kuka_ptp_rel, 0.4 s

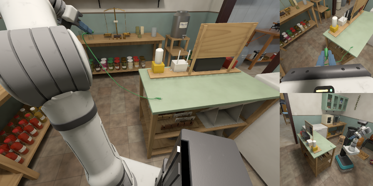R joints 40 4 73 -44 82 67, 331 -429 1263, -23 -71 -66, -95 32 -2, 12. Torso joints 328. Base. Head -75 40. Camera -54 68 1369, 20 -74 -64, -97 -26 0

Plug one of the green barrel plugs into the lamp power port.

PTP_REL {A1 0.05, A2 0.20, A3 -0.15, A4 0.03, A5 -0.02, A6 -0.05}
GRIP(0.3)
SET_base({forward 106.1, left -6.6, turn_left -9.26})
